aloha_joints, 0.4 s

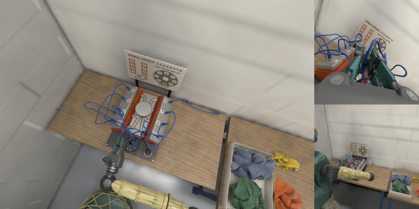R joints 56 38 92 134 -30 85 68, 650 8 356, 98 17 -4, 17 -94 29, 15. Torso joints 823. Base. Camera 547 -199 1303, 39 10 -91, 37 -93 6
[0.975, 0.660, 1.601, 2.338, -0.525, 1.482, 1.188, 0.14, 0.823, 0.000, 0.000, 0.000]

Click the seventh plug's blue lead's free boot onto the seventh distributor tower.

[0.761, 0.495, 1.586, 2.233, -0.805, 1.721, 1.411, 0.00, 0.822, 0.000, 0.000, 0.000]
